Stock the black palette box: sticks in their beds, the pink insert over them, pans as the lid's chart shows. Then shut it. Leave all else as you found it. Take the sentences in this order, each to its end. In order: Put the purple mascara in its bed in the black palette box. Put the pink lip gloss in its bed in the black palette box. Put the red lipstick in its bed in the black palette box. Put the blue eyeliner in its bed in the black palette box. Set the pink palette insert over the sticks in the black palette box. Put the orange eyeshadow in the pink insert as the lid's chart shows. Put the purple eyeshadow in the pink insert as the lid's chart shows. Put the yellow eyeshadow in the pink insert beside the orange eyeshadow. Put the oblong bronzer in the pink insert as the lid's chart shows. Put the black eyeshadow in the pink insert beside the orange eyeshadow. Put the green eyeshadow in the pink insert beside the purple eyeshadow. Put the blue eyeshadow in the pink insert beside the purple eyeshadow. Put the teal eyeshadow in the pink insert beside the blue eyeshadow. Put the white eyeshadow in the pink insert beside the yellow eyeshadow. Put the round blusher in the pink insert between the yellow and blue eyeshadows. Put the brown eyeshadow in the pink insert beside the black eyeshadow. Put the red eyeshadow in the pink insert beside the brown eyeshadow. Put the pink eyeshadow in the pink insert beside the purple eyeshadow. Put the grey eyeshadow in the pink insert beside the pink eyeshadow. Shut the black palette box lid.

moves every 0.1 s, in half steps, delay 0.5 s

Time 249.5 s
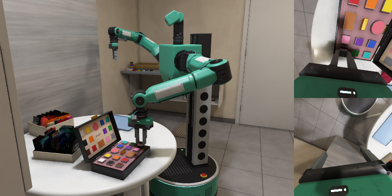C515 R434546725500600500525500403110e482506805 L493627502500600500409500542025e581544508

L501508502
L501516502
L503514501
L501508502
L501504502
L501504502
L501502502
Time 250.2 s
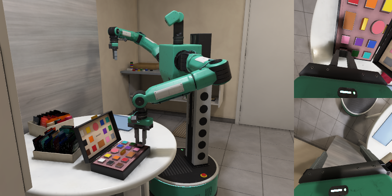C515 R434546725500600500525500403110e482506805 L493628503500600500409500542025e581544508

hold
hold
hold
hold
